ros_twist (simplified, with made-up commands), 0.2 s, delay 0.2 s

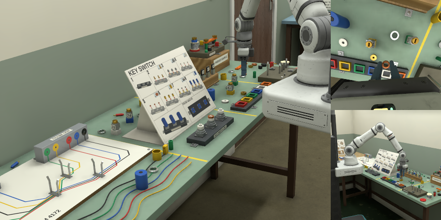R 557 -258 94, 0 0 -100, 51 -86 0, 21. Base. Camera -633 1400 683, 68 -65 -35, -71 -71 -6

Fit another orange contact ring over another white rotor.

twist: {linear: {x: -0.114, y: 0.272, z: 0.003}, angular: {x: 0.00, y: 0.03, z: -0.19}}
gripper: {position: 0.014}
cmd_vel: {linear: {x: 0.000, y: 0.000}, angular: {z: 0.00}}
